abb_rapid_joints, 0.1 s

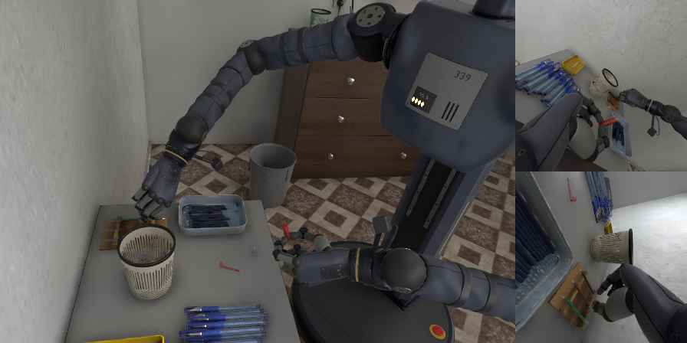R joints 48 56 -70 89 -129 22 146, 630 -304 677, 57 -28 -77, 44 90 0, 5, tips 15 33 124, 16 61 126, 7 44 75, -10 40 66, -22 39 60. L joints 6 27 -37 112 52 -29 65, 443 -34 748, -6 -98 -20, -98 2 21, 0, tips 18 -35 106, 19 -55 108, 6 -44 64, -10 -42 58, -21 -41 52. Torso joints 562. Camera 827 316 1263, -52 -63 -58, -81 58 10
T_ROB_R: MoveAbsJ [47.9,56.2,-70.4,88.6,-128.5,22.4,145.8], vmax, fine, tool0;
T_ROB_R: g_MoveTo 4.6;
T_ROB_R: Set_thumb [14.8,32.7,124.4];
T_ROB_R: Set_index [15.6,60.7,125.8];
T_ROB_R: Set_middle [6.6,43.9,74.5];
T_ROB_R: Set_ring [-9.6,40.0,65.8];
T_ROB_R: Set_little [-21.7,39.3,59.5];
T_ROB_L: MoveAbsJ [6.0,27.1,-37.3,111.9,52.2,-28.8,65.0], vmax, fine, tool0;
T_ROB_L: g_MoveTo 0.0;
T_ROB_L: Set_thumb [17.7,-34.6,106.4];
T_ROB_L: Set_index [19.0,-54.8,108.2];
T_ROB_L: Set_middle [6.4,-44.2,64.4];
T_ROB_L: Set_ring [-10.0,-42.0,57.6];
T_ROB_L: Set_little [-21.3,-40.8,52.2];
Set_torso [561.7];

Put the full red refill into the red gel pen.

T_ROB_R: MoveAbsJ [47.7,56.0,-70.3,88.5,-128.8,22.4,146.0], vmax, fine, tool0;
T_ROB_R: g_MoveTo 4.5;
T_ROB_R: Set_thumb [14.9,33.0,124.2];
T_ROB_R: Set_index [15.5,60.0,125.9];
T_ROB_R: Set_middle [6.6,43.5,74.1];
T_ROB_R: Set_ring [-9.6,39.9,65.8];
T_ROB_R: Set_little [-21.5,39.3,59.6];
T_ROB_L: g_MoveTo 0.4;
T_ROB_L: Set_thumb [18.6,-38.7,105.2];
T_ROB_L: Set_index [19.7,-50.9,106.1];
T_ROB_L: Set_middle [6.4,-44.1,64.7];
T_ROB_L: Set_ring [-10.1,-42.1,57.5];
T_ROB_L: Set_little [-21.7,-40.9,52.4];
